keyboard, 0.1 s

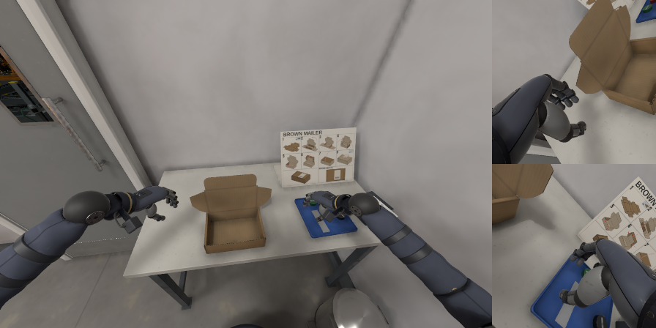R 272 574 391, -5 100 8, -39 -9 92, 55, tips 15 14 125, 24 84 126, 6 83 125, -10 40 66, -21 39 59. L -261 471 324, 8 99 15, -46 17 -87, 36, tips 15 -21 124, 21 -72 125, 4 -72 125, -12 -73 121, -27 -75 109. Base. Camera 1456, 0 64 77, 100 0 0

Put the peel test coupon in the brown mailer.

R> d16 f11 w4 e4 x15 index 0 -4 0 middle 0 -1 0
